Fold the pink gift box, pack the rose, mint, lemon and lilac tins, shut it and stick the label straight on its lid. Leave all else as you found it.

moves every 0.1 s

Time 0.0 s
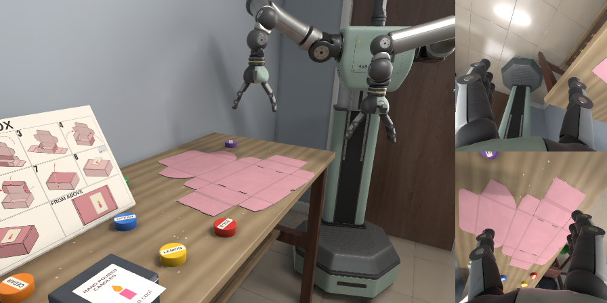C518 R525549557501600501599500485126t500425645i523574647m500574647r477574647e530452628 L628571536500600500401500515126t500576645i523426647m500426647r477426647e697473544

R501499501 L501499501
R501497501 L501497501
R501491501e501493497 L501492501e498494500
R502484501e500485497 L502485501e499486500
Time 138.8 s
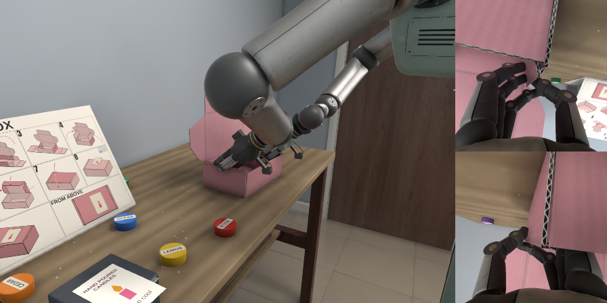C518 R528586529437566542460519410004t500488643i523517644m500510646r477481636e622504558 L496582481441567545448511415003t500508642i523484644m500487647r477514639e502510378

hold
hold
L501508501498501500500t500484492i500505498m500519492r500498501
L501511501497502501500t500489496i500502499m500516493r500495503
L501514501496503502500t500492496i500499500m500511496r500492504
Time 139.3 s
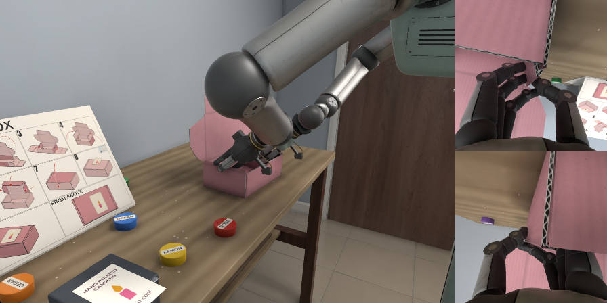C518 R528586529437566542460519410004t500488643i523517644m500510646r477481636e622504558 L496583481441567545447511416003t500508642i523483644m500487647r477512640e502510378

L501516500495503502500t500494498i500498501m500510497r500492504
R504514498 L501517500495503502500t500496499i500497501m500509498r500494503
L500515500495504502500t500496499m500509498r500495502
L500516499495504502500t500497499i500498500m500508498r500494503
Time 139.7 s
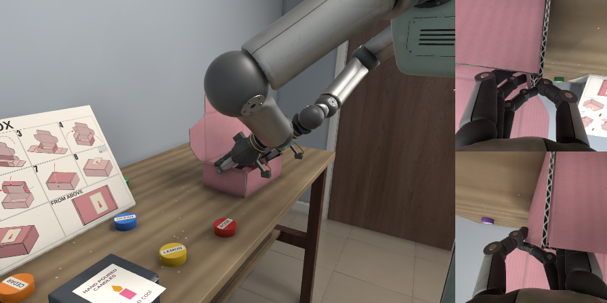C518 R528586529437566542460519410004t500488643i523517644m500510646r477481636e622504558 L496584481441567545443505418006t500510643i523481645m500487647r477509641e501510379

L500518499495503502500t500497499r500493504
L500519498494504501500t500498500i500498501m500507499
L500519497494504501500
L500520497495503501500
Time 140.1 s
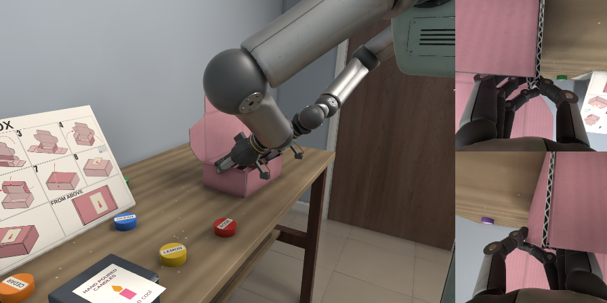C518 R528586529437566542460519410004t500488643i523517644m500510646r477481636e622504558 L496585482441566546439500421006t500513644i523478646m500489647r477511639e501509381

Lt500497499i500499500r500490506
L500520496m500504499r500490507
hold
hold
L500514496496501499500t500489496i500503499m500507497r500492506
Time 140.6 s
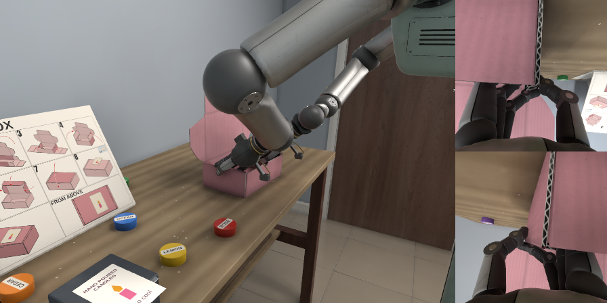C518 R528586529437566542460519410004t500488643i523517644m500510646r477481636e622504558 L496585482440566546438499422006t500513645i523478646m500490647r477512639e500509382

L499510496494503500500t500480491i500509498m500512495r500497504
L500507497494504501500t500471483i500514495m500517491r500502500
L500505497494504502500i500512496
L501504498495504502500t500473483i500509497m500521490r500502499
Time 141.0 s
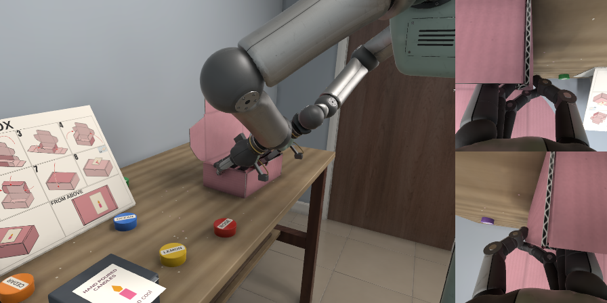C518 R528586529437566542460519410004t500488643i523517644m500510646r477481635e622504558 L496586481441567545435493425003t500509643i523485644m500488647r477514639e500508381

L502503499495505502500t500475484m500523490r500501500
R504513499 L502503499496504502500t500475485r500500501
L502504499497502501500i500510497
hold
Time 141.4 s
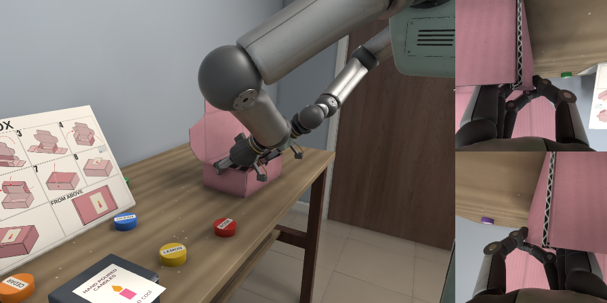C518 R528586529437566542460519410004t500488643i523517644m500510646r477481636e622504559 L496586481441567545432489428003t500509643i523484644m500488647r477515639e499508381

hold
Lt500477487i500510497m500520492
L502507499t500482491i500507498m500517494r500497502
L502510499t500485493i500505499m500515495r500495503
L502513498t500488494i500503499m500513495r500494503
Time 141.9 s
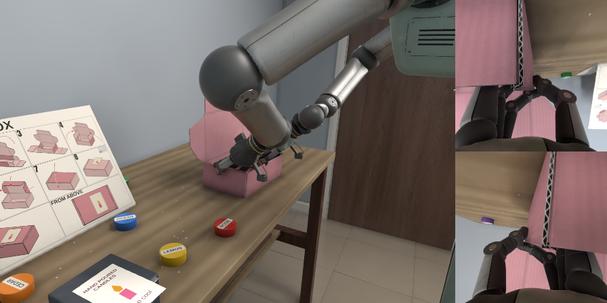C518 R528586529437566542460519410004t500488643i523517644m500510646r477481636e622504558 L496586481441567545432489428004t500509644i523484645m500488647r477515639e500508381

L502515498i500501500m500512496r500492505
R504514498 L502517498t500489495m500511496r500491505
L501519498t500490496i500500501
Lt500491496m500510497r500490506
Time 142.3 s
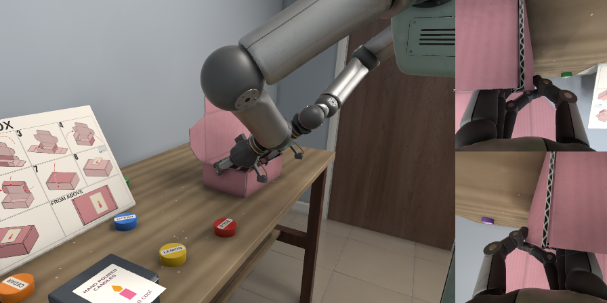C518 R528586529437566542460519410004t500488643i523517644m500510646r477481636e622504558 L496586481441566546432489428004t500510644i523483645m500488647r477516638e500508382

L501519497
L501520497t500491497
R504515498 Li500500499r500489507
Lt500491497i500499500m500509497
hold
